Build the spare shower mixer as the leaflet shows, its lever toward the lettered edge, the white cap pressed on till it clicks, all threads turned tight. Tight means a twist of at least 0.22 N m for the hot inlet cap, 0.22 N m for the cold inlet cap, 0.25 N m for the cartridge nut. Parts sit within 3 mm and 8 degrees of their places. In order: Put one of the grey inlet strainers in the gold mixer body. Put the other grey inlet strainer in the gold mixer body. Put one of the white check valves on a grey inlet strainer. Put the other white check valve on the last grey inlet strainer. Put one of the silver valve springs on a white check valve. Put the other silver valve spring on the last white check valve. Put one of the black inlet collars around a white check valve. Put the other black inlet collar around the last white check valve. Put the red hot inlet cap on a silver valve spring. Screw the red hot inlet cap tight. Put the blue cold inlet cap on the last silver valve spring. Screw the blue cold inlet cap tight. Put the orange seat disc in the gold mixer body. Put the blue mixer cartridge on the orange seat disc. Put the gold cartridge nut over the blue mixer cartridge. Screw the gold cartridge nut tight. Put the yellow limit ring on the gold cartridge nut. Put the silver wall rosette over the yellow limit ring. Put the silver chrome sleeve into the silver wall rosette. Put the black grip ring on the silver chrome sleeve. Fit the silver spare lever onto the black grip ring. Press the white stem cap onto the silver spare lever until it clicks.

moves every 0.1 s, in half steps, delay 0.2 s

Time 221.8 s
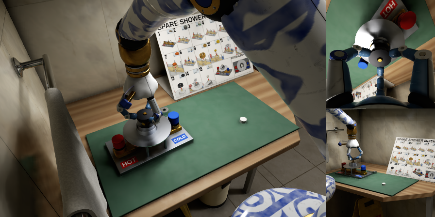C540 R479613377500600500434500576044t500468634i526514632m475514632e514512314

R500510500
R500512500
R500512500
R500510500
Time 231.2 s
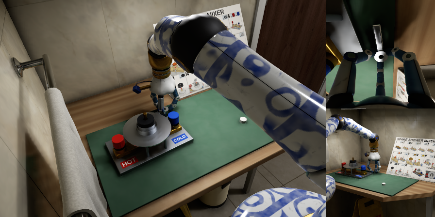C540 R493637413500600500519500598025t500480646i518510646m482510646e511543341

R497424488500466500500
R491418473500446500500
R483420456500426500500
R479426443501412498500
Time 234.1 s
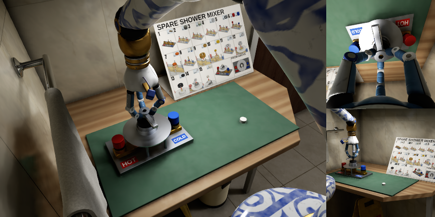C540 R480607376500600500402500518025t500480646i519510646m483510645e520508315

R501510498
R501510498
R501510498i483491491m514492493
R501510498t500508497i487493494m511494495
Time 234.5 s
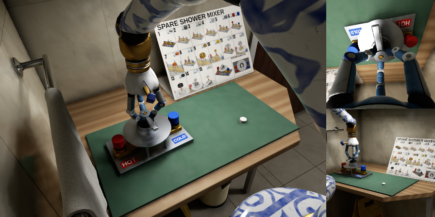C540 R480610376500600500402500518025t500480646i518510646m483510646e519509316

Rt500503499i496497498m504498499
Rt500499500i501500500m500501500
Rt500499500i502500500m500501500
Rt500498500i502500500m499501500
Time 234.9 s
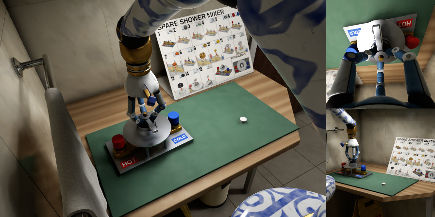C540 R480612376500600500402500518025t500480646i518511646m482510646e519510316

R498500499t500498500i502501500m499501500
Rt500494500i505502500m496503500
Ri505503500m495503500
Ri503502500m494504500
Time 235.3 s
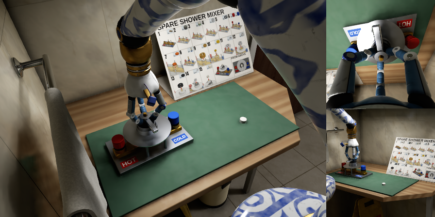C540 R480612376500600500402500518030t500478646i520511646m480511646e519510316

Rt500498500m495503500
hold
Rm500500501
Rm502499500
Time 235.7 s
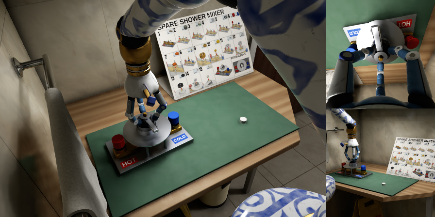C540 R480612376500600500402500518041t500472646i524514646m475515646e519510316

hold
hold
R502486501
R502470501
R511458501
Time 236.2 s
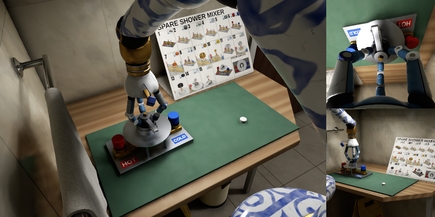C540 R480611376500600500402500518041t500472646i524514646m475514646e519510316

R522456504t500502500i498499500m502499500
R549468513
R575484520t500506498i492496497m508496497e530480497
R597504524t500500501i499500500m501500500
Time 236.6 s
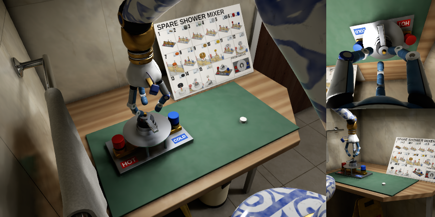C540 R483603377499600500402499518039t500473646i524513646m476514646e522506314

R608520525501500498500t500504499i494497498m506496498
R611530527t500499501i503501502m498501502
R611536527
R610538526500502500500t500498501
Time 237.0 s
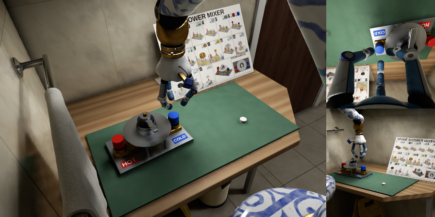C540 R504605382500600500402500518030t500476646i519511645m481511645e530502315

R610538526
R610538526
R611538527501502498500e525514536
R611540527
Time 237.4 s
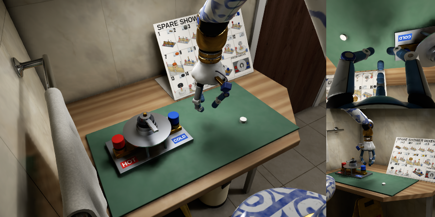C540 R528613387499600500402499519034t500475647i522512647m478513647e537502322

R606540524
R596542522
R577542519
R548538512
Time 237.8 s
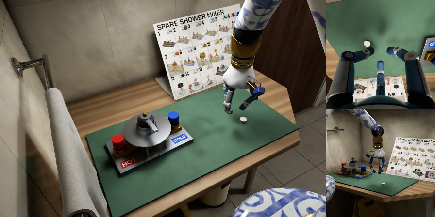C540 R551622393499600500402499520035t500475647i522512647m478513647e544506330

R520530505
R504516500
hold
hold
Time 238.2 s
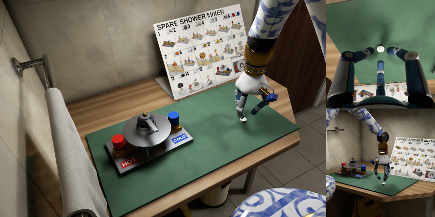C540 R560630395500600500402500520035t500475647i522512647m478513647e549510338

hold
R500508500
R500518500
R500526500
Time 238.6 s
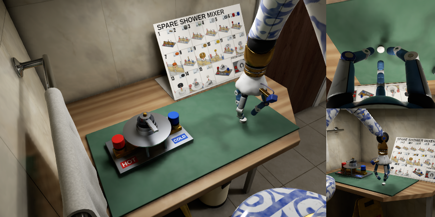C540 R560630395500600500402500520035t500475647i522512647m478513647e549510338

R500530500
R498526499
R498516499
R500508500
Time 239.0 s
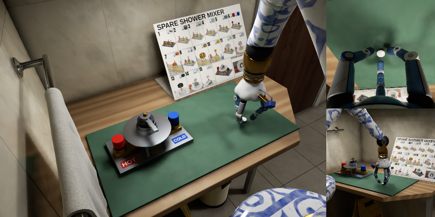C540 R560636395500600500402500520035t500475647i522512647m478513647e548513341

hold
hold
Rt500503500i497499500m503498500
Rt500509500i492496500m508495500
Rt500508500i493497500m506496500
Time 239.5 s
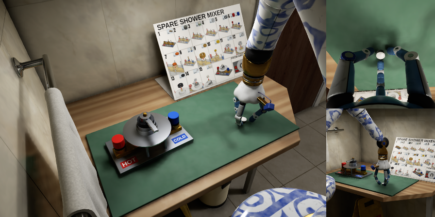C540 R560637395500600500402500520035t500475647i522512647m478513647e548514342

Rt500505498i494496497m506496497
Rt500502500i498499500m502499500
Rt500501500i499499500m501499500
Rt500506498i493496497m507497497
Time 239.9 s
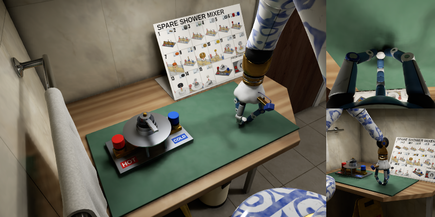C540 R560637395500600500402500520020t500482646i516509646m485508646e548514342

Rt500511495i486492493m514492493
Rt500513493i483491490m517491490
Rt500512494i484491491m515491491
hold
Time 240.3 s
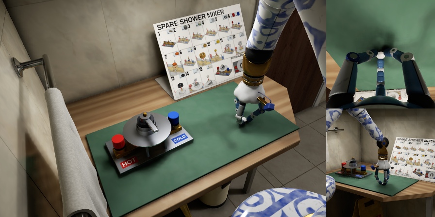C540 R560637395500600500402500520016t500484646i514508646m486508646e548514342

Rt500511495m514492492
Rt500507497i490494495m510495495
Rt500503499i495497498m505498498
R500492500
R496482498
